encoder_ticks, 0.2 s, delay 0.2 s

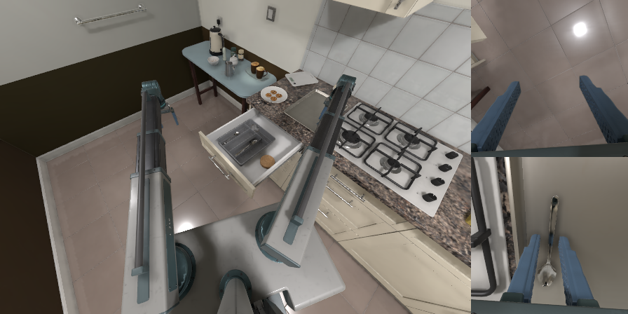R joints 48 188 188 0 -90 22, 571 -746 159, 0 0 -100, 94 34 0, 25. L joints 0 147 196 0 -90 0, 793 169 159, 0 0 -100, 0 100 0, 80. Torso joints 658. Camera 29 -21 846, 52 -15 -84, -28 -96 0
2593,188,188,2048,1022,2302,25,2048,147,196,2048,1024,2048,80,658

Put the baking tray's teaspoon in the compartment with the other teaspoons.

2593,188,188,2047,1022,2302,0,2048,147,196,2048,1024,2048,80,658
